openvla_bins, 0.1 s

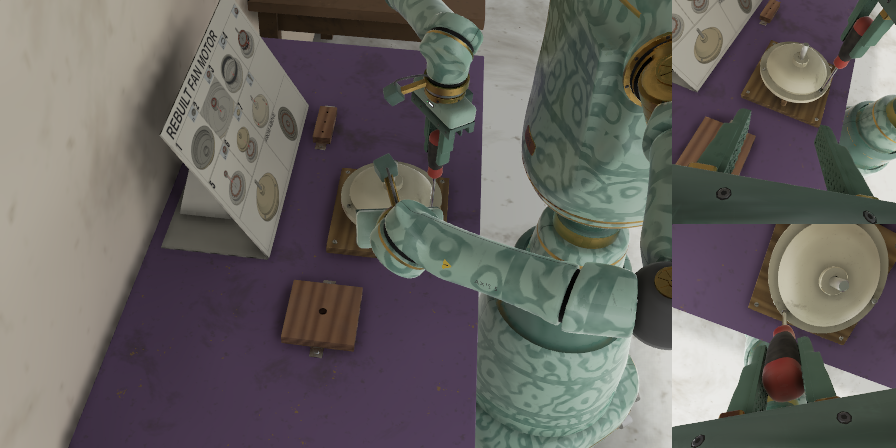R 166 -121 1306, -1 68 73, -46 -65 60, 26. L 80 -8 1143, -3 -12 99, 100 -4 3, 60. Base. Camera 1090, 0 -68 -73

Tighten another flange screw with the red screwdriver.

128 128 128 128 159 162 1 128 128 128 128 128 128 139 128 128 128
